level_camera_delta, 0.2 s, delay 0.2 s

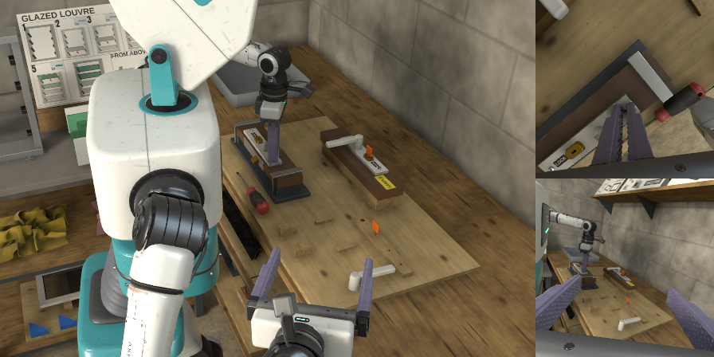R 83 621 700, 24 7 97, 97 -5 -23, 128. L 19 833 1353, 0 100 0, -17 0 -99, 8. Base. Camera 933, 0 56 83, 100 0 0

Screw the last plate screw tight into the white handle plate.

R500500500500500500500 L501499501500521500515 B500500500
